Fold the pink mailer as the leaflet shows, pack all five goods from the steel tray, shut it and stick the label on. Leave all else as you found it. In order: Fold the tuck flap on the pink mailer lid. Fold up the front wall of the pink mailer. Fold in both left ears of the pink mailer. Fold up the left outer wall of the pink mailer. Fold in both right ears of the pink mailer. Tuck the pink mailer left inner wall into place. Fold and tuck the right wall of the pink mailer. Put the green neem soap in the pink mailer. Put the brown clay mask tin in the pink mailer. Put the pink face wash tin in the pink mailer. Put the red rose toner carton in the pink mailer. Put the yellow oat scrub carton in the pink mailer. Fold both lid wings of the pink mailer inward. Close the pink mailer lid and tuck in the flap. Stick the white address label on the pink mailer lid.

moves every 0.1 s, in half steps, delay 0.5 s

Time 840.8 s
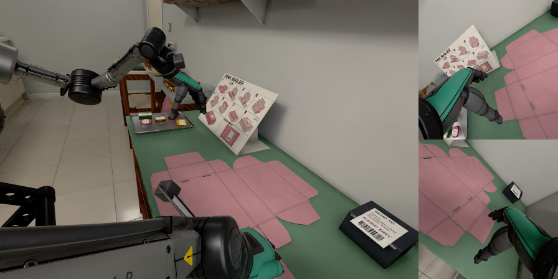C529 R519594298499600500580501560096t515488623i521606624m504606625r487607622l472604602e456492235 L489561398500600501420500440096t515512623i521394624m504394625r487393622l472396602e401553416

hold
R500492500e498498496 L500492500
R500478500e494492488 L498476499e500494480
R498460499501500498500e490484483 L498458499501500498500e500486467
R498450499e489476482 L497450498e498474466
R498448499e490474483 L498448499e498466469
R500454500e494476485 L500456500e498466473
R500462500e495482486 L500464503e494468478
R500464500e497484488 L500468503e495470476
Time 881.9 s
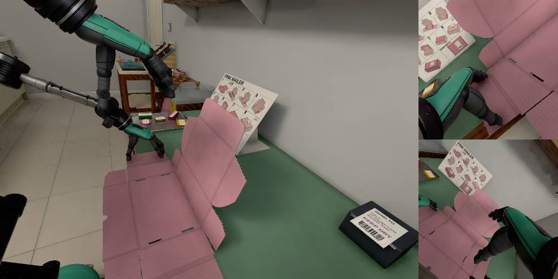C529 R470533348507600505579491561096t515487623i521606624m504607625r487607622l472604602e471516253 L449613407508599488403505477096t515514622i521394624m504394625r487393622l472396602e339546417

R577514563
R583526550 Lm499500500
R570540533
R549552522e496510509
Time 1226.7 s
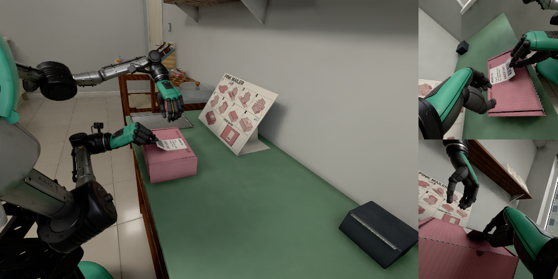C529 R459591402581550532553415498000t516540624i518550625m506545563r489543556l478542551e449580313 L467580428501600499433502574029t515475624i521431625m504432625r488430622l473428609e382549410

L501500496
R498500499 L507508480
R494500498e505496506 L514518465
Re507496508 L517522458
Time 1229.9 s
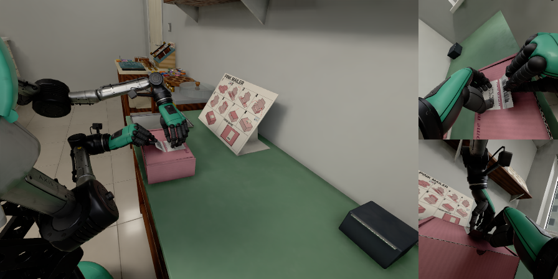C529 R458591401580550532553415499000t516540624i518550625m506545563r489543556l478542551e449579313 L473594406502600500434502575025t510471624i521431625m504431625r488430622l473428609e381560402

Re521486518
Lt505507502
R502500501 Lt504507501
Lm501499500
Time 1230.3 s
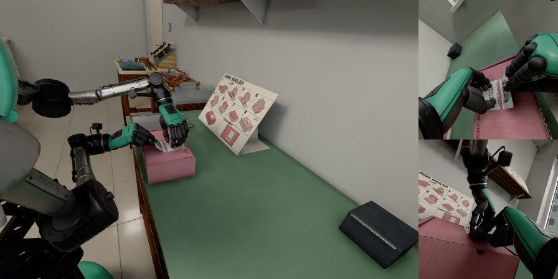C529 R458591401580550532553415499000t516540624i518550625m506545563r489543556l478542551e450579314 L473594406502600500434502575027t516474624i521431625m504431625r488430622l473428609e381560402

Lt503507501
Lt503507502
Rt503512496i501487495 Lt502507502m500499500
R499498502t501504499i500496499 Lt502508502
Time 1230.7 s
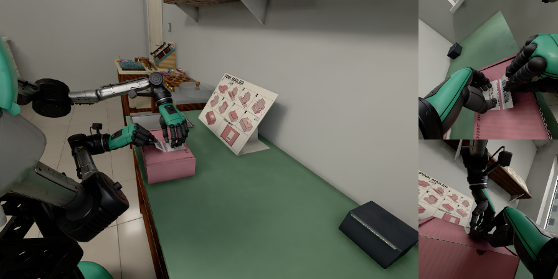C529 R458591401580550532553415498000t516540624i518550625m506545563r489543556l478542551e453577316 L473594406502600500434501575028t517474624i521431625m504431625r488430622l473428609e381560402

R497496500t500499500i500501500e494504495 L494518501m499500500
R497494500t500499500i500502500e489508492 Lt502508501
R496494499t500499499i500504500e489508492 Lt501508501
R496494499t501499499i500505500e490506493
R496492499500500500500t500497499i499511501m500500502r500499501l500499501e490504493
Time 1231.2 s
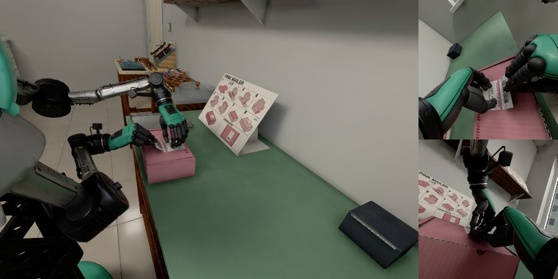C529 R458591401580550532553415499000t516540624i518550625m506545563r489543556l478542551e453577316 L473594406501600499434501575028t517474625i521431625m505431625r488430622l473428609e381560402

R494490501t500492499i498515501m500499505l500500503 Lt500508501
R493492500t499492499i497514500m500498507r500498506l501498505
R484488495i498509500m500499507r500499504l501499503 Lt499507501
R476484489t500498499m500500505l501498504 Lt498506501
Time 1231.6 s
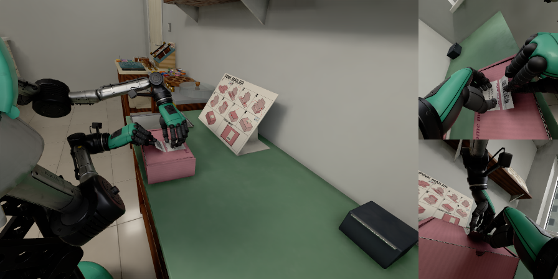C529 R457591401580550532553415499000t516535625i518548625m506545563r489543556l478542551e452578315 L473594406501600500434501575029t517475625i521431625m504431625r488430622l473428609e381560402

R473480480m500500503r500499505e488510483
R478478466t498504499m500500502l501499503e486518465 Lt494497499i500501500m500501500
R499482452496496502500t499504500m500500502r500499504e496522439 Lt495491498i500503499m500502499
R516484439493492502500r500500502l500500502e505524414 Lt497486497i500506499m500503499
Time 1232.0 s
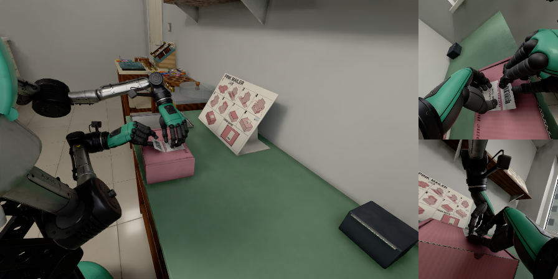C529 R457589401581550532553415498012t515526625i517561626m506544568r490542558l478541554e451579314 L473594406501600500434501575031t517477625i521431625m504431625r488430622l473428609e381560402

R531482428490488503500t500503500e513520392
R542482421488484503500e522512378 Lt497488498m500502500
R546480419488480503500e531498376 Lt497492498
R546480419486480502500 Lt498498500i500498501m500499501
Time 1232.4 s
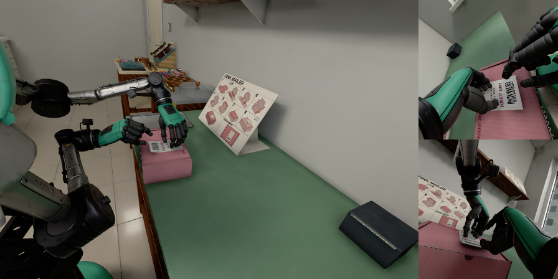C529 R452585394580551532554416499015t515524624i516565626m506543573r490540565l479539558e449582306 L472594406501600500434501575031t519478625i521432625m504431625r488430622l473428609e380560402

R546480419486482502500 Lt498501501i500497501
R543480427488482503500l501500500 Lt498504501i500495501m500497501
R525488456 Lt498505501
R508496486497498500500 Lt498506501i500495501m500497501
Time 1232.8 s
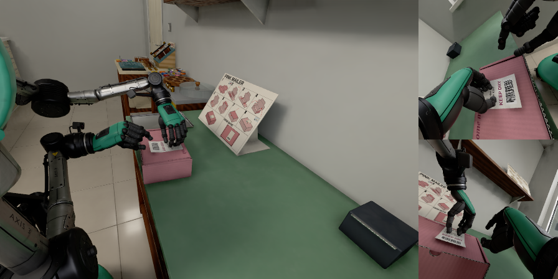C529 R458581381576555535556417510012t515527624i516566626m506543574r490540566l478539560e451585288 L472595406501600499434501575018t518469623i521437624m504434624r488430622l473428609e380560402

Lm500497501
R502502504 Lt498505502i500495501
L499512502t498506502
L494500498
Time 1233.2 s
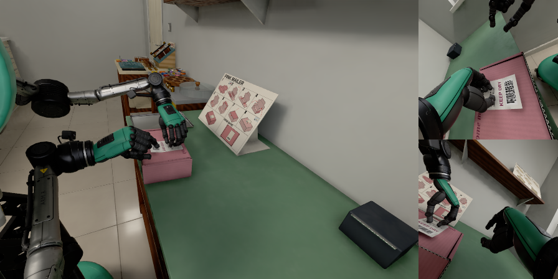C529 R468576362568561541555421527012t515528624i516566626m506543574r490540566l479539560e465577262 L472595406501600499434502575016t517467622i521437624m504435624r488430622l473428609e380560402

L488488493499502502500
L473484490500504500500t499505501
L461484485500504500500t500503500m500499500
L455490483500504500500t500502500
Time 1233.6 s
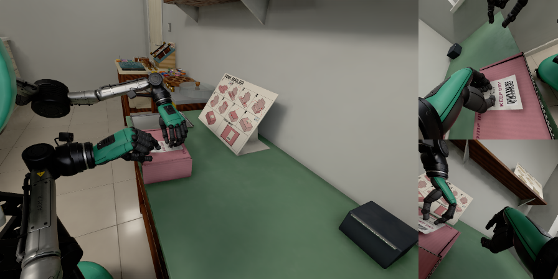C529 R468576362568561541555421528012t515528624i516566626m506543574r490540566l479539560e465577262 L472595406502600499434502575018t517468622i521436624m504434624r488430622l473428609e380560402

L456496485500504500500
L464508488
L476518492499502502500
L486524495
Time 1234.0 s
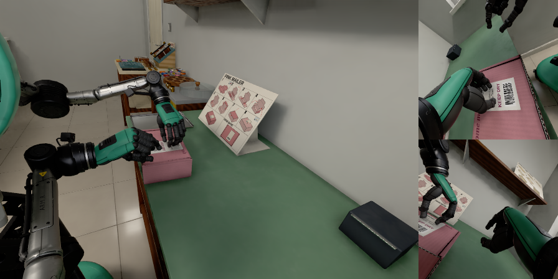C529 R468577362568561540555421528012t515528624i516566626m506543574r490540566l479539560e465577262 L468592404501600499435502576027t515474624i521432625m504432625r488430622l473428609e375563402

L494524498
L498516499
L500516500
L514516505
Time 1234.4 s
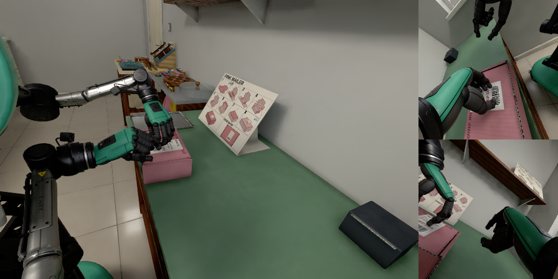C529 R468577362568561541555421528012t515528624i516566626m506543574r490540566l479539560e465577262 L460593401501600499437502577029t515475624i521432625m504431625r488430622l473428609e368566402

L526514509t500501501
L533514512m500500501
L536514515t494499501
L536516515t493499501
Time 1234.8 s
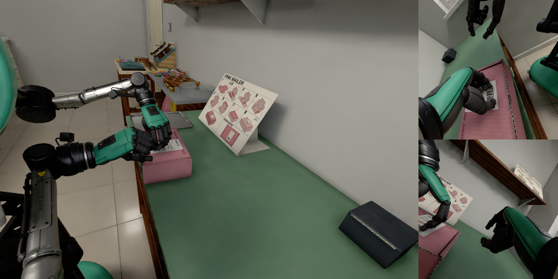C529 R468576362568561541555421528012t515528624i516566626m506543574r490540566l479539560e465577262 L459595401501600499437501578028t515475624i521432625m504431625r488430622l473428609e367566402

L536516515t492499500
L535516516t490499500m500499500
L535516516
L535516514t490500500m500498501
